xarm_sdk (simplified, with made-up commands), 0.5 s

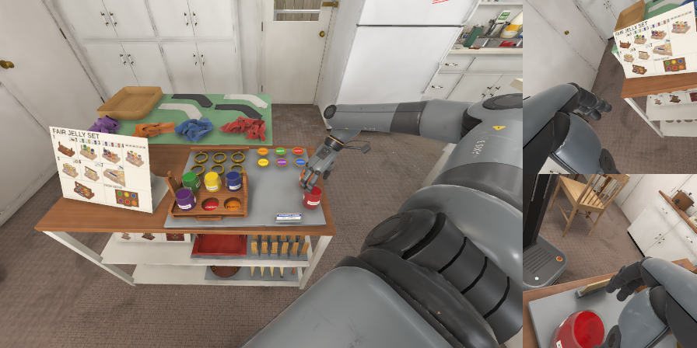R 395 -485 151, 0 0 -100, -2 100 0, 77, tips 17 0 124, 28 93 125, 6 93 124, -13 40 66. L 416 420 445, 0 0 -100, -100 0 0, 96, tips 17 13 122, 29 -106 123, 6 -107 125, -18 -107 121. Base. Head -35 46. Camera 116 -46 691, 57 -40 -72, -57 -82 0
right.set_servo_cartesian([394.9, -484.5, 150.8, 180.0, -0.2, -178.9])
right.set_gripper_position(682)
right.move_thumb(16.8, -0.4, 123.8)
right.move_index(27.8, 93.1, 124.8)
right.move_middle(5.6, 93.2, 124.3)
right.move_ring(-13.1, 40.5, 66.2)
left.set_servo_cartesian([416.2, 420.3, 444.6, 180.0, 0.0, -90.0])
left.set_gripper_position(850)
left.move_thumb(16.8, 12.6, 122.0)
left.move_index(29.1, -106.0, 123.5)
left.move_middle(5.6, -106.9, 124.6)
left.move_ring(-18.0, -107.0, 121.0)
base.move(0.0, 0.0, 0.0)
head.move(-34.7, 46.1)

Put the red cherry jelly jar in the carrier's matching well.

right.set_servo_cartesian([395.9, -485.5, 137.0, 180.2, -0.5, -178.9])
right.set_gripper_position(685)
right.move_thumb(17.0, -0.9, 123.8)
right.move_index(27.9, 93.2, 124.8)
right.move_middle(5.6, 93.3, 125.1)
right.move_ring(-13.4, 40.8, 66.0)
left.set_servo_cartesian([416.2, 420.9, 444.4, 180.0, 0.0, -90.0])
head.move(-34.7, 46.0)
